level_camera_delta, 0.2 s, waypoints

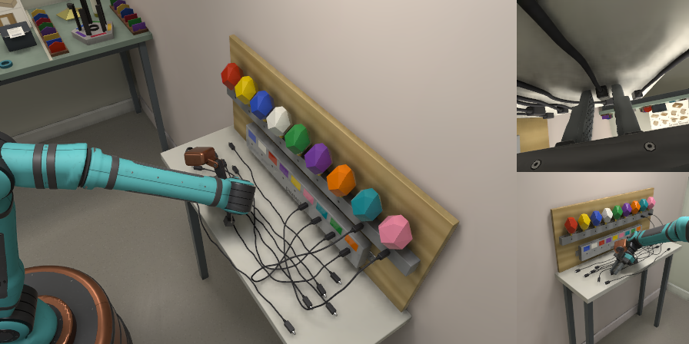R -139 926 815, -40 62 68, -87 0 -50, 22. Camera 1761, 0 72 69, 100 0 0

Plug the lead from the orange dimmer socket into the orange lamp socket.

R500500499500500500478
